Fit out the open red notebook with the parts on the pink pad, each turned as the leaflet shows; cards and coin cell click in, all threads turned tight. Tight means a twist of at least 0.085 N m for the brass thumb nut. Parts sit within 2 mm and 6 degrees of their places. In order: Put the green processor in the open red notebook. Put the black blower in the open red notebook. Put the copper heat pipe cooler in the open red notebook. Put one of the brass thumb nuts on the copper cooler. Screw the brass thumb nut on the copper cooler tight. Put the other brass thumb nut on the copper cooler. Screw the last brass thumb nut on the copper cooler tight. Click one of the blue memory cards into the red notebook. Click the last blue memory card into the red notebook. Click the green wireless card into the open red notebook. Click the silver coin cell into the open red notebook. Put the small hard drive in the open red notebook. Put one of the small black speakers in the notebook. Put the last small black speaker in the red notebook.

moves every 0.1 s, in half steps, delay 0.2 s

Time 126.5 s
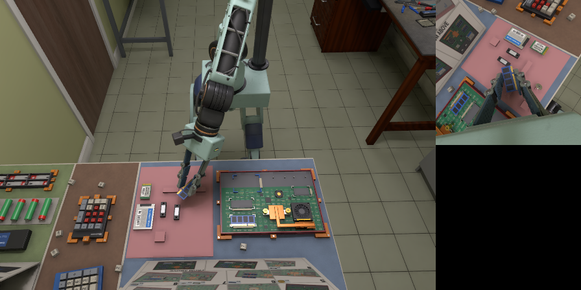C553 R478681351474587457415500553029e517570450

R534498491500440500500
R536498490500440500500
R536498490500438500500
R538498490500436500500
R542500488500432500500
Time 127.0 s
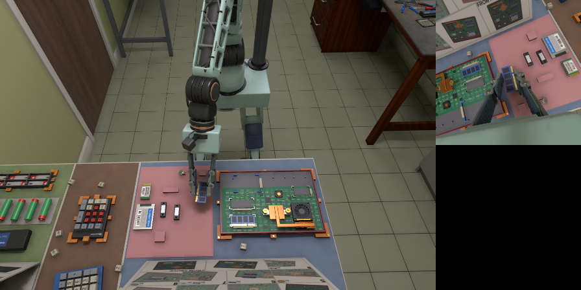C553 R488681348501587450400500498029e505568453

R544500488500426500500
R546502490500424500500
R546502490500422500500
R546500490500424500500
R544500490502424500500
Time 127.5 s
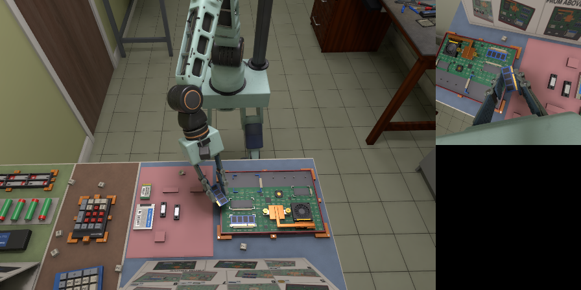C553 R500681346533587463424500434029e499572443

R542502490500426500500
R540506490500430500500
R536508494500440500500
R530512495500450500500
R522516495500464500500
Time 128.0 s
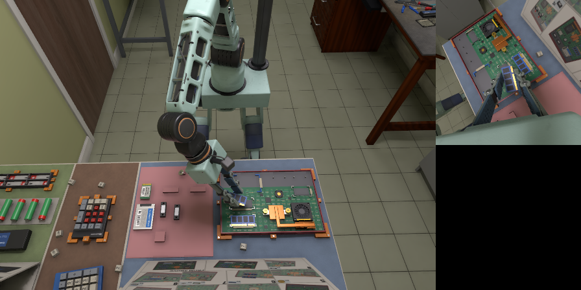C553 R512682343548587492481501402029e494581426

R514516497500476500500
R506514500500488500500
R502512500
hold
R500504500
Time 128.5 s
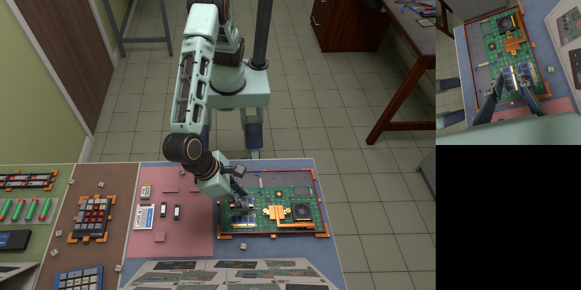C553 R515686343549587502502501400029e494585420

hold
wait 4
R500502500
R500504500500498500500
R502506500
R502506500
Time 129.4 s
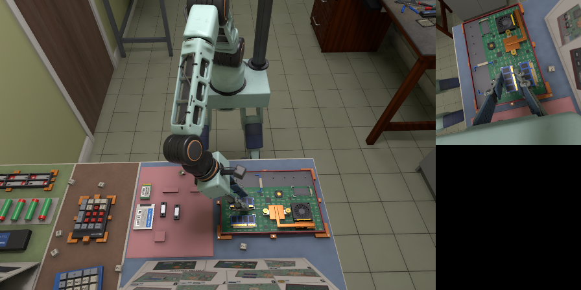C553 R515686343549587502502501400029e493586419

R502506502502500498500
R500506500
R500506498
R500506500
R500506500
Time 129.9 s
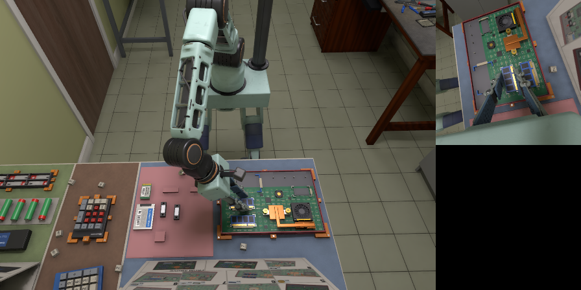C553 R515688343550587503502502400029e493587418

R500508500
R500510500
R500500500
hold
hold
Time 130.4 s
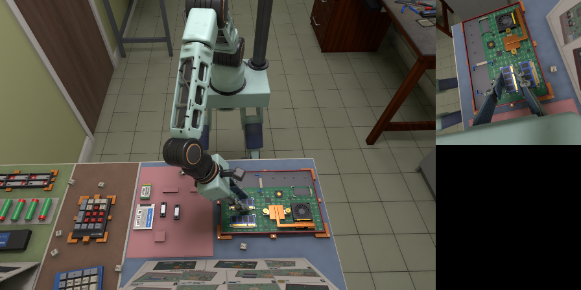C553 R515688343550586503502502400029e493587418

hold
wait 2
R502502500500500500510
R502502500500500500506
hold
hold
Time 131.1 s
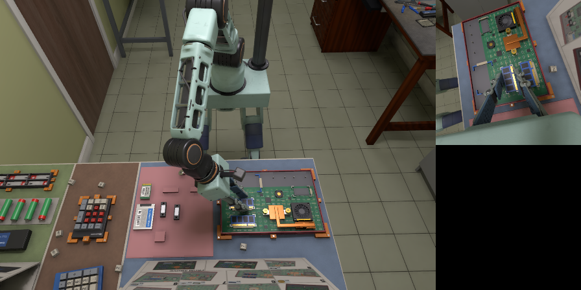C553 R515688343550587503502502400034e493587418

R500500500
R500496500
R500490500
R500490500
R502494500
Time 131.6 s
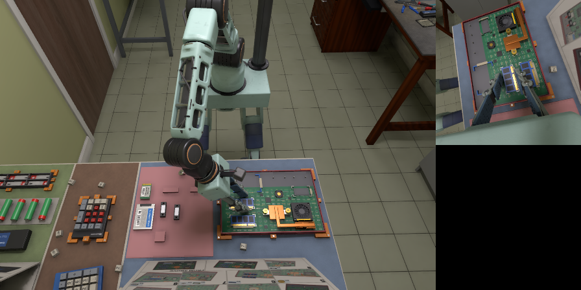C553 R515687343550587503502502400035e493586419

hold
hold
R500500500500500500477
hold
hold
hold
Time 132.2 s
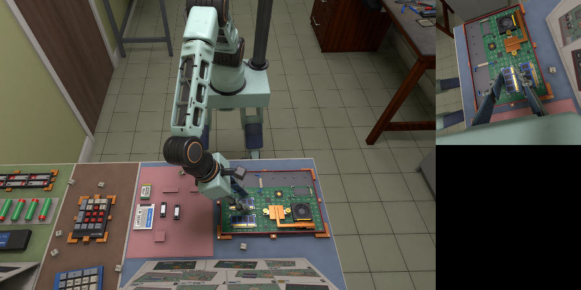C553 R515686343550587503502502400033e493586419

hold
hold
hold
R500504500
R500508500
R500510500
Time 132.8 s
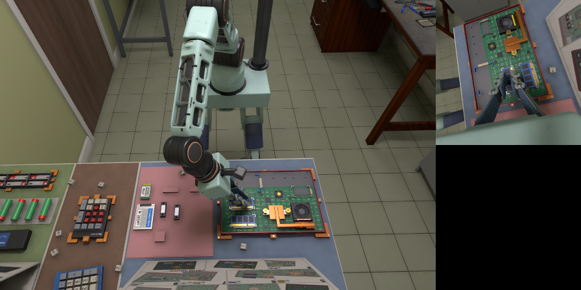C553 R515687343550587503502502400012e493586419

R500510500
R500510500
R500514500
R500516500
R500520500
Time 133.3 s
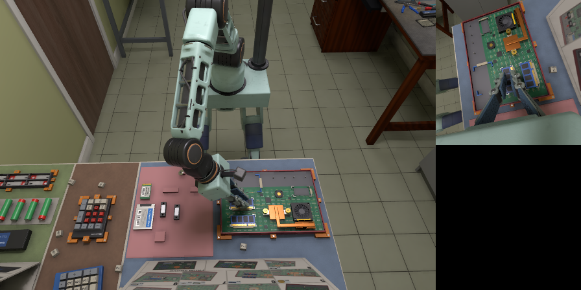C553 R515688343550586502502502400012e493587418

R500502498
R500502500
hold
hold
hold
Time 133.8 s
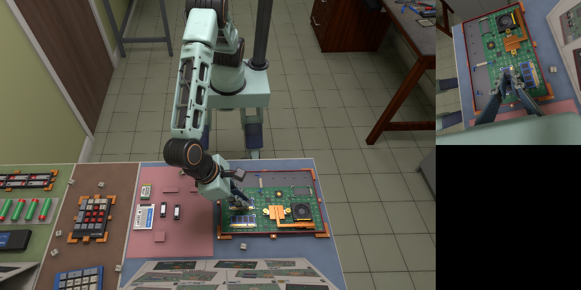C553 R515688343550587503502502400012e493587418

hold
R500498502
R500492502
R496482500500502500500
R490474500500506500503
R474472505500516502500
R456472508500526502506
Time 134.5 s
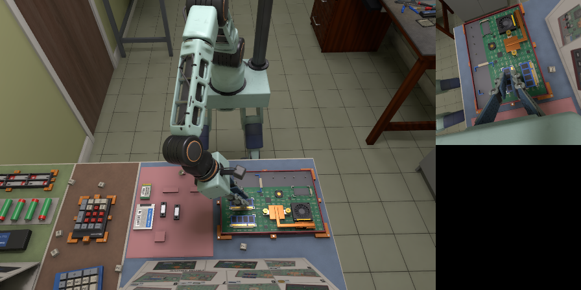C553 R514685343550587502500502400012e493585420

R434476511500540502500
R415486514500552502505
R399492516500562502500
R389498517500568502505
R385500519500570504500
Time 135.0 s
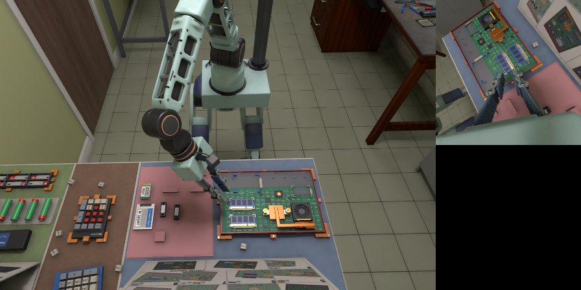C553 R495679346544588482459501409023e491577433

R381500519502572504505
R381498521502572504500
R383500521502572504505
R391502519502568502500
R403506516502560502500
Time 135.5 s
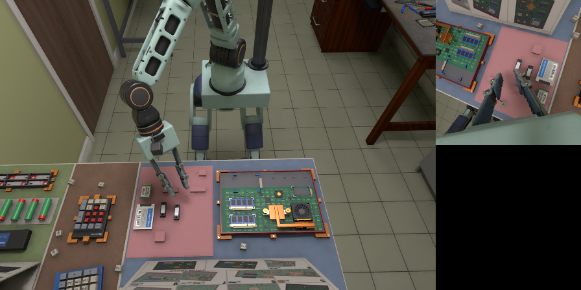C553 R463679351521589459411500455037e491573443

R421514513502548502500
R438518511502538502500
R460520506502524502500
R480520503502512502503
R492516502500506502500
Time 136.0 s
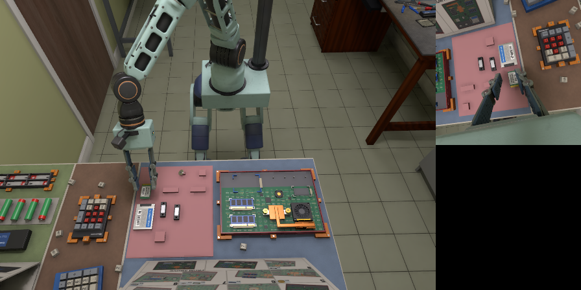C553 R443683354503590456400500495037e490573442

R498512500
R502506500500500500500
hold
R500500500
hold
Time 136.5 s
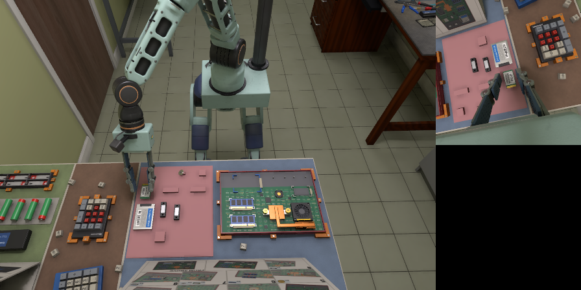C553 R442686354501590456400500497040e490574441

hold
R500502500
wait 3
R500504500
R500510500
R502516500
R502520500
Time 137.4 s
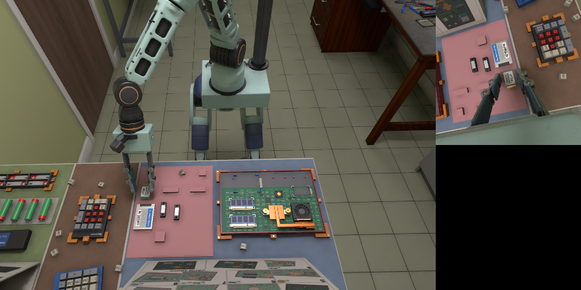C553 R442687354501590456400500497040e489574440

R502518500
R500516500
hold
R500504500
hold
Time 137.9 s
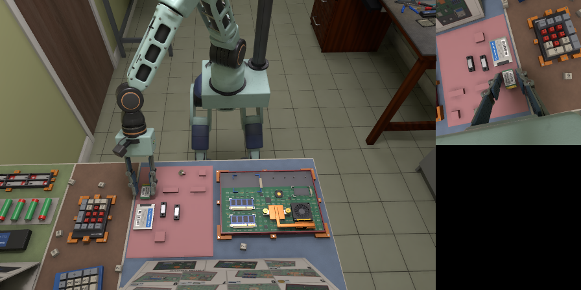C553 R442691354501590456400500497040e488575439

hold
hold
R500500500500500500480
hold
hold
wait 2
